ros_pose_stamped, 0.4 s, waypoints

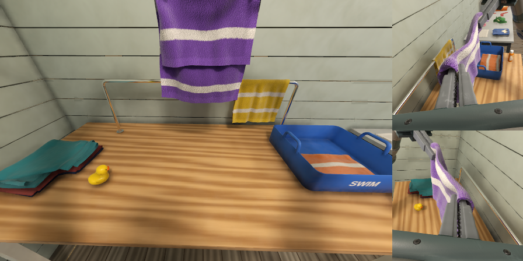R 603 -144 635, 37 85 -37, 92 -40 0, 3. L 604 86 633, 33 -87 -37, -93 -36 0, 5. Base. Head 0 32. Camera 145 3 511, 85 0 -53, 0 -100 0
right_pose: {position: {x: 0.6029, y: -0.1441, z: 0.6349}, orientation: {x: -0.692, y: -0.455, z: -0.469, w: 0.308}}
right_gripper: {position: 0.0029}
left_pose: {position: {x: 0.6037, y: 0.0862, z: 0.6331}, orientation: {x: 0.681, y: -0.470, z: 0.464, w: 0.316}}
left_gripper: {position: 0.0049}
base: {forward: 0.0000, left: 0.0000, turn_left: 0.000}
head: {pan: -0.001, tilt: 0.559}

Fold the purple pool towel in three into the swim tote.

right_pose: {position: {x: 0.6033, y: -0.1459, z: 0.6346}, orientation: {x: -0.690, y: -0.456, z: -0.469, w: 0.310}}
right_gripper: {position: 0.0003}
left_pose: {position: {x: 0.6042, y: 0.0843, z: 0.6329}, orientation: {x: 0.681, y: -0.472, z: 0.462, w: 0.316}}
left_gripper: {position: 0.0041}
base: {forward: -0.0048, left: -0.0706, turn_left: -0.004}
